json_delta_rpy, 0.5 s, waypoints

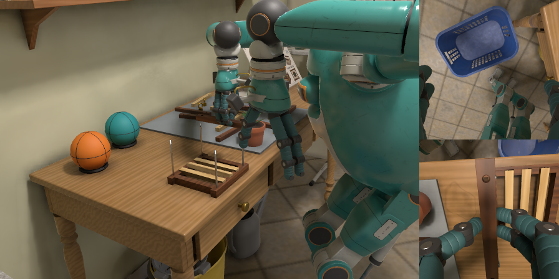R 390 46 154, 1 0 -100, 50 87 0, 12, tips 0 -15 145, 12 14 147, -12 14 146. L 310 424 219, 0 0 -100, 56 -83 1, 126, tips 0 75 145, 12 -74 147, -12 -74 147. Base. Camera 359 1049 514, 8 -92 -39, -100 -7 -5

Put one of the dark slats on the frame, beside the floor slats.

{"right": {"position": {"x": 6.0, "y": 8.1, "z": -2.8}, "rotation": {"roll": 0.5, "pitch": -0.4, "yaw": 0.3}, "grip": 0.00, "thumb": {"thumb_x": 0.0, "thumb_y": 21.8, "thumb_z": -10.9}, "index": {"index_x": 0.0, "index_y": -18.8, "index_z": -7.8}, "middle": {"middle_x": 0.0, "middle_y": -17.2, "middle_z": -7.7}}, "base": {"forward": -0.1, "left": -0.1, "turn_left": 0.0}}
